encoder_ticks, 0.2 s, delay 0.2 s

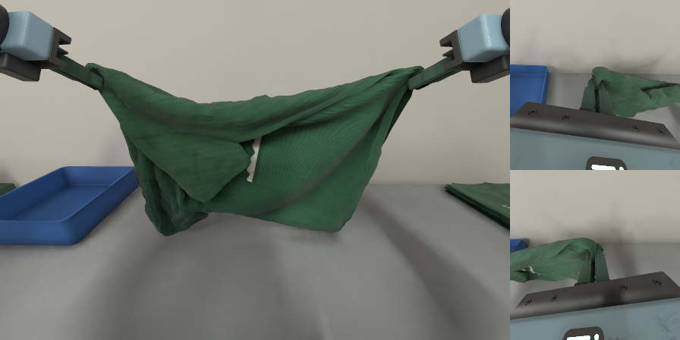R joints 123 39 -29 91 59 -96 17, 641 -306 423, 84 22 -50, 25 -97 0, 4. L joints 136 50 -53 91 -108 82 -156, 637 303 426, 84 -22 -49, -25 -97 0, 4. Torso joints 301. Base. Head 0 26. Camera 238 0 434, 90 0 -43, 0 -100 0
3449,2492,1720,3079,2716,961,2239,4,3598,2612,1448,3088,823,2982,274,4,301,0,0,2048,2049,2340

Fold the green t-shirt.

3474,2492,1722,3088,2730,918,2260,2,3607,2625,1451,3119,837,3016,294,6,302,0,0,2048,2049,2342
